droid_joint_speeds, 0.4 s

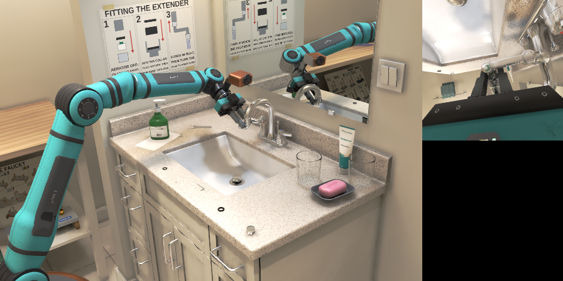R joints -53 26 75 -55 84 99, 717 567 106, 65 -50 -58, 61 79 0, 23. Base. Camera 927 -971 733, -20 89 -41, 98 19 -6

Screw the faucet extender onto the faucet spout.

[0.07, -0.35, 0.52, -0.10, -1.03, -0.50, 1.00, 0.000, 0.000, 0.000]
